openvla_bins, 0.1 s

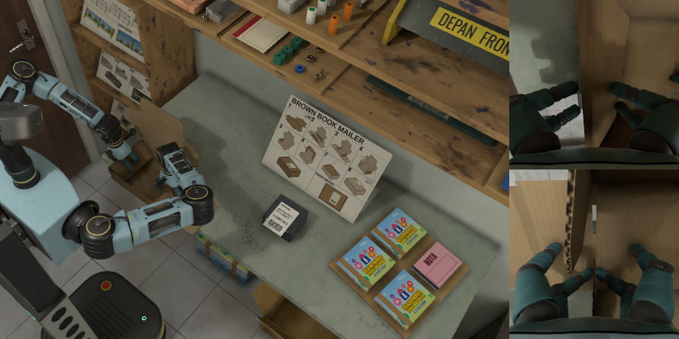R -296 81 1798, -6 61 79, -80 -50 33, 94, tips 21 -52 132, 19 58 132, -19 7 126, -19 -7 125. L -479 -19 1837, 8 58 81, 79 46 -40, 35, tips 19 25 109, 19 -26 110, -19 -26 111, -19 38 120. Base. Camera 1541, 4 -58 -82

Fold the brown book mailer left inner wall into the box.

128 128 128 128 128 128 181 128 128 128 128 128 128 128 128 128 128 128 128 128 130 132 125 126 130 67 128 125 126 128 128 128 128 128 128 128 125 127 128 128 128
